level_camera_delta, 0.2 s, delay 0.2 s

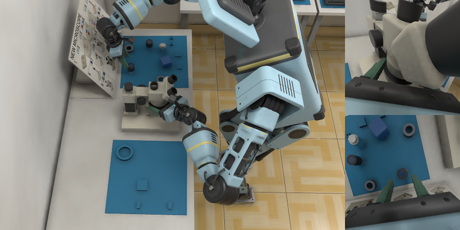R -198 1501 1275, 31 95 -1, -2 0 -100, 49. L -45 1471 1029, -66 39 64, 70 2 71, 84. Base. Camera 1585, 1 84 55, 100 -1 0

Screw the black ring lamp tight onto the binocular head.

R500500500 L500491500500500500490 B500500500
